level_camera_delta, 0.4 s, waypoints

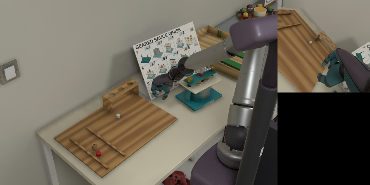R 85 1091 1361, 0 100 3, -87 -2 49, 13, tips 15 27 124, 16 66 124, 6 43 72, -10 40 65, -21 39 58. Base. Camera 1248, -1 62 79, 100 1 0

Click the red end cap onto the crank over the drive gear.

R379537399499492500507t500496501i499506501m500500501r500500501l500500501 B500500500
